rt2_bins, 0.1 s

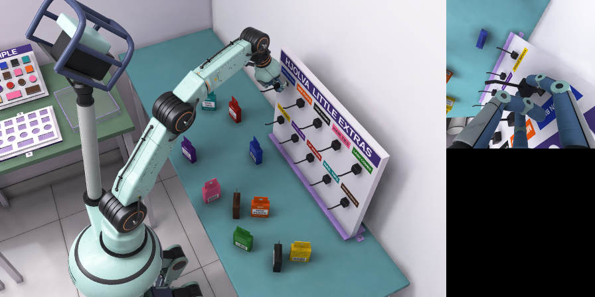R 610 165 1169, 36 0 -93, 93 1 36, 29, tips 0 28 103, 19 8 146, -17 8 146. Base. Camera -35 -839 2231, 26 59 -76, 91 -42 -2

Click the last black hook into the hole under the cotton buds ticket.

0 130 128 128 128 128 128 230 128 128 128 128 128 128 128 128 128 128 128 128
